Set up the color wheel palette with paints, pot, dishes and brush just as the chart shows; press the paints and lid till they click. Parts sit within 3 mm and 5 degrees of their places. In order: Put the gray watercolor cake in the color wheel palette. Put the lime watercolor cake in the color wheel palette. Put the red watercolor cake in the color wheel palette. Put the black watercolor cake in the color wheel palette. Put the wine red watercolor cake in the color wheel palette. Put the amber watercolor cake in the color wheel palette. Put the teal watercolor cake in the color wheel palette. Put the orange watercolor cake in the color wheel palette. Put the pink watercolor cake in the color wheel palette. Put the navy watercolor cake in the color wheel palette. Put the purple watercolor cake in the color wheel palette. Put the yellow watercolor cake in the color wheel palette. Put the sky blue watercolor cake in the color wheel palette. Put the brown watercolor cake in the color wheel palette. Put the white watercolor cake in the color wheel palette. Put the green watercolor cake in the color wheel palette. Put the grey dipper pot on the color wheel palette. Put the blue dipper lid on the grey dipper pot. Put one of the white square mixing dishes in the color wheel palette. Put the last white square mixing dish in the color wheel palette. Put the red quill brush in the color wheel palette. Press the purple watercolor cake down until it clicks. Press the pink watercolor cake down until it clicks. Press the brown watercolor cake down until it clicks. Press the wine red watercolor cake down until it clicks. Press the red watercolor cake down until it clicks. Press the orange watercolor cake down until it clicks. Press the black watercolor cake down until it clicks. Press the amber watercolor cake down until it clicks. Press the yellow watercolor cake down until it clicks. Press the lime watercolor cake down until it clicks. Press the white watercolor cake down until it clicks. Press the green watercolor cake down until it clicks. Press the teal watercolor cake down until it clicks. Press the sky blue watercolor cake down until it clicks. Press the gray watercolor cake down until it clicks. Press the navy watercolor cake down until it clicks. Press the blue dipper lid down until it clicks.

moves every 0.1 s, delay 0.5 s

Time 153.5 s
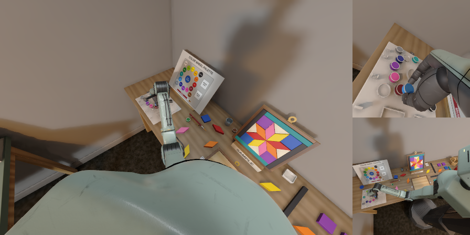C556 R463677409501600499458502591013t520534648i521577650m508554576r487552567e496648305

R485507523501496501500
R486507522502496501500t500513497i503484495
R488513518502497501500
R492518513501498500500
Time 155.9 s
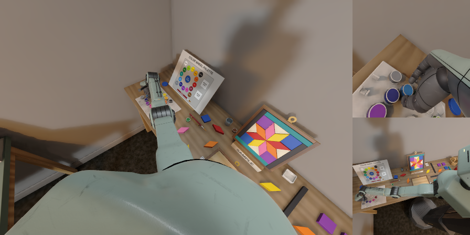C556 R445684434500600500443500582025t519525648i520585650m508553578r487550570e487619329

R531492482500511498500m500500502
R538496477500513496500
R544499473501515495500m500500501
R549501470501517495500
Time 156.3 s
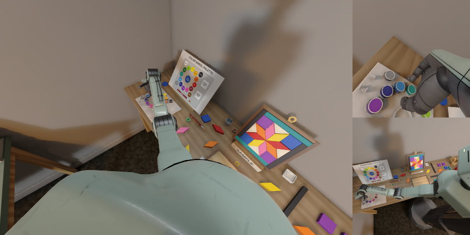C556 R451676431501600502449499586028t520524648i519588650m508553586r487548578e489627324

R552501468500518495500
R553502468499518494500
R553502468499518493500
R554501468499519493500
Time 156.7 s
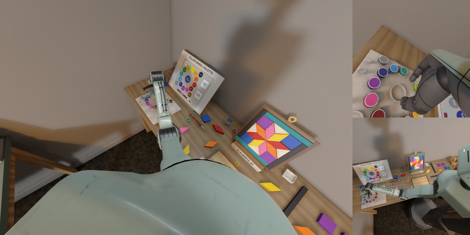C556 R468673420506600503469499595027t520524648i519588650m508552589r487548579e495643311

R553501468499519493500
R553501468498519493500
R553501469498519494500
R554501471497520494500
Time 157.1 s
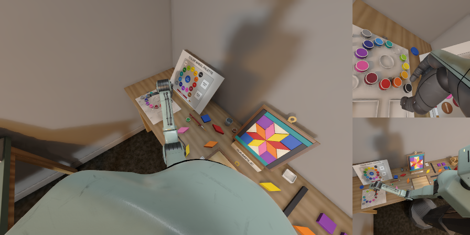C556 R488673407513599502492499600027t520524648i519588650m508552590r487548579e499651301

R554501471497520494500
R555501472497519494500
R556501473496519494500
R557500474496519495500
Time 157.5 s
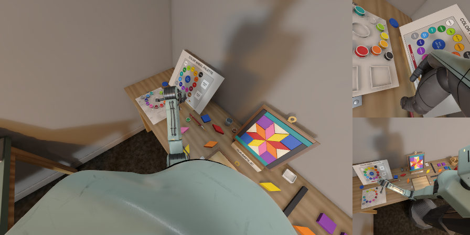C556 R515673391522597496524499597027t520524648i519588650m508552590r487548579e505659289

R558501475496518495500
R560501476496517495500
R562501477496516495500
R563501479496514496500
